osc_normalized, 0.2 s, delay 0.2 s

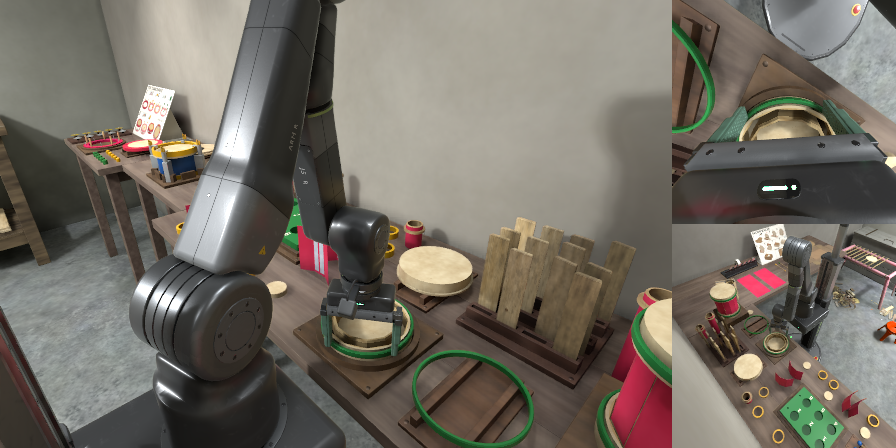R 324 5 896, 1 0 -100, -59 81 0, 110. Base. Camera -60 -371 1401, 59 67 -44, 74 -67 -2

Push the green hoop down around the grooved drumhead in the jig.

[0.090, 0.066, 0.069, 0.000, 0.000, 0.000, -1.00, 0.000, 0.000, 0.000]
